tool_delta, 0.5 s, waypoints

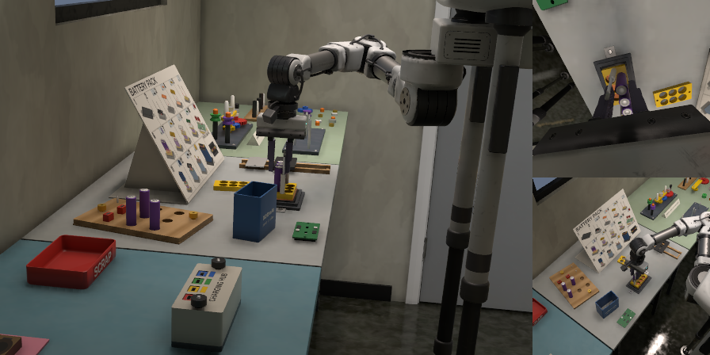R 50 456 1684, -1 100 -1, -99 0 14, 27. Base. Camera 548, 1 28 96, 100 -4 0

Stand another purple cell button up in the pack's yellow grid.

R511537429500500484500 B500500500
